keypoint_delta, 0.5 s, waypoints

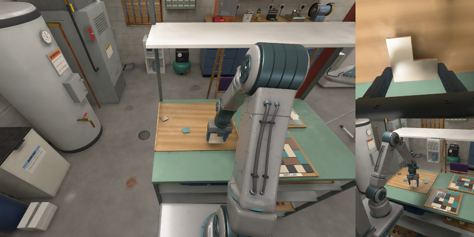R 204 660 483, 0 100 0, 100 0 -1, 78. Base. Camera 717, 0 72 69, 100 0 0

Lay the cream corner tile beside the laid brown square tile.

R589491512526499549475499451 B500500500
